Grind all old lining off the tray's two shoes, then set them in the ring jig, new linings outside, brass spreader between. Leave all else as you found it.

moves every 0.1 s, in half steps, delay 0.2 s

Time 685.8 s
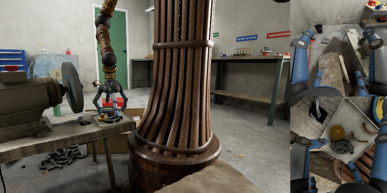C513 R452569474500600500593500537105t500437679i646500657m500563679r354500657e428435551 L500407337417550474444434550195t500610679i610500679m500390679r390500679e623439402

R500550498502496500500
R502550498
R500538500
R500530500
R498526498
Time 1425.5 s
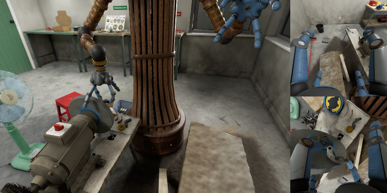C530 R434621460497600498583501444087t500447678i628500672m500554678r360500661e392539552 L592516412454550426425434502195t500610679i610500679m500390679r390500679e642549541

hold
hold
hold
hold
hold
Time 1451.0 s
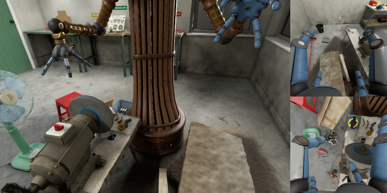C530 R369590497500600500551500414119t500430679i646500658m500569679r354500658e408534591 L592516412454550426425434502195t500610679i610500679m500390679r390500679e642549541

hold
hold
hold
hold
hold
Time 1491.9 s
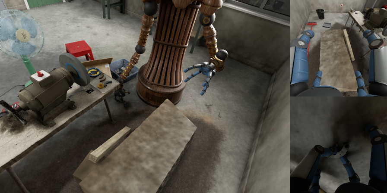C545 R473865585500600500421500438020t500480678i617500676m500520678r383500676e521727649 L613680469433550445430434526195t500610679i610500679m500390679r390500679e703712575

hold
hold
Rt500502501i529500481m500497501r471500481
hold
Rt500503501m500496501
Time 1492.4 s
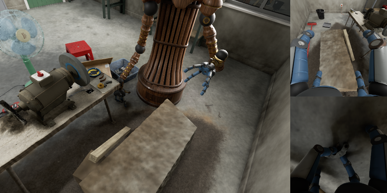C545 R473865585500600500422499438020t500480678i621500674m500520678r378500674e521727649 L613680469433550445430434526195t500610679i610500679m500390679r390500679e703712575

R500500500t500504498i509500494m500494497r492500494
Rt500514491i499500501m500479486r503500503
Rt500523484i495500505m500467475r508500506
Rt500519487i492500506m500472480
Rt500513492i492500506m499481488r508500506
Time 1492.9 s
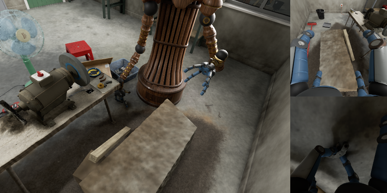C545 R473865585500600500422499438014t500482678i643500660m501516678r358500661e521727649 L613680469433550445430434526195t500610679i610500679m500390679r390500679e703712575

Rt500510494i492500506m499485491r508500505
Ri492500505r508500505
Ri492500505r508500505
Ri492500505r508500505
Ri492500505r508500504
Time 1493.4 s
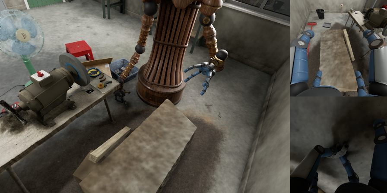C545 R473865585500600500422499438015t500482677i631500668m500517678r370500669e521727649 L613680469433550445430434526195t500610679i610500679m500390679r390500679e703712575

Ri492500505r508500504
Ri491500504r507500504
Ri491500504
Rr505500503
hold
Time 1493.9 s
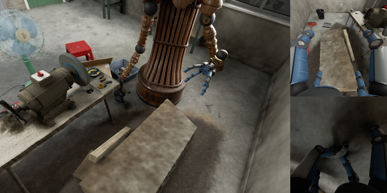C545 R473865585499600500422499438015t500482677i618500675m500517678r381500675e521727649 L613680469433550445430434526195t500610679i610500679m500390679r390500679e703712575

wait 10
Rt500505497m500492496
Rt500501500m500499500
Rt500499500m500501500
Rt500499500m500502500
Rt500498499m500502499
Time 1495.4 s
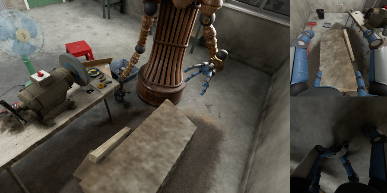C545 R473865585499600500422499438017t500481678i616500677m500518678r384500677e521727649 L613680469433550445430434526195t500610679i610500679m500390679r390500679e703712575

Ri502500499m500502499r498500499
hold
Rm500501500
hold
hold
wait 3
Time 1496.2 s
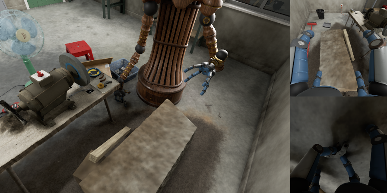C545 R473865585500600500422499438022t500479677i617500676m500520677r383500676e521727649 L613680469433550445430434526195t500610679i610500679m500390679r390500679e703712575

hold
R499498502501496498500
R497498501501492498500
R497498501500492500500
R499498504500494500500
R499500504500496500500
R499500502
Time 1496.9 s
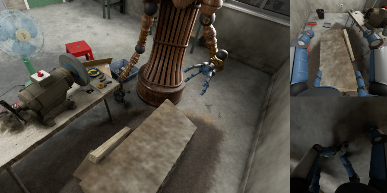C545 R472865586500600500425500434022t500479677i617500676m500520677r383500676e520727649 L613680469433550445430434526195t500610679i610500679m500390679r390500679e703712575

hold
Rt500500501
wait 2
Rt500503501i529500482m500498501r471500481
hold
Rt500504500m500497501
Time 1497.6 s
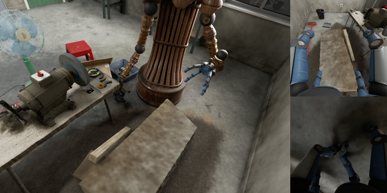C545 R472865586500600500426500433021t500479678i623500673m500520678r377500674e520727649 L613680469433550445430434526195t500610679i610500679m500390679r390500679e703712575

Rt500499500m500496501r492500493
Rt500499500m500498500
Rt500510495i499500501m500486492r503500502
R500500500t500522487i495500504m500473481r508500506
Rt500529481i492500507m500464472
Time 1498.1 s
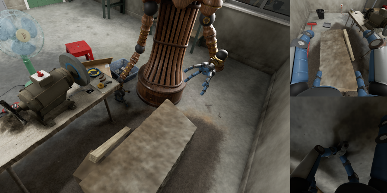C545 R472865586500600500426500433017t500481679i646500658m500517679r355500658e520727649 L613680469433550445430434526195t500610679i610500679m500390679r390500679e703712575

Rt500525484i492500506m500468476r508500506
Rt500519489i492500506m500475484r508500506
Rt500512493i492500506m499483490r508500505
Rt500511494i492500505m498484491r508500505
Ri492500505r508500505
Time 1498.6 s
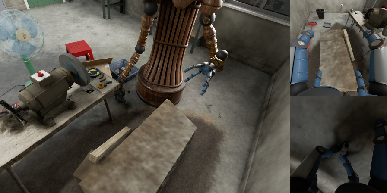C545 R472865586500600500426500433013t500483678i634500668m501516678r368500668e520727649 L613680469433550445430434526195t500610679i610500679m500390679r390500679e703712575

Ri492500505r508500504
Ri492500505m499484490r507500504
Ri492500504r507500504
hold
Rr505500503
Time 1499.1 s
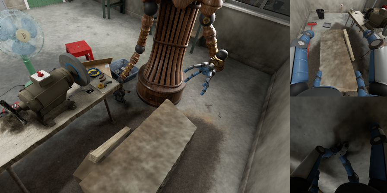C545 R472865586500600500426500433014t500483678i622500674m501516678r378500673e520727649 L613680469433550445430434526195t500610679i610500679m500390679r390500679e703712575

Ri496500501r505500503
hold
hold
R500494500
R500488500
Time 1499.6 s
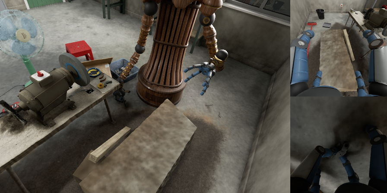C545 R472865586500600500426500433014t500483678i616500676m501516678r384500677e520727649 L613680469433550445430434526195t500610679i610500679m500390679r390500679e703712575

R500486500
R500488500
R500486500
R500486500t500514492m499481488
R500488500t500517490m499477485
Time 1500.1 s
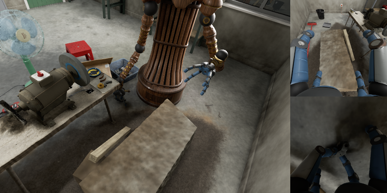C545 R472862586500600500426500433014t500483678i616500677m501516678r384500677e520727652 L613680469433550445430434526195t500610679i610500679m500390679r390500679e703712575

R500488500t500519488m499474482
R500486500t500522486m499471479
R499488502t500524485m499468477
R500492500t500525483m499466475
hold
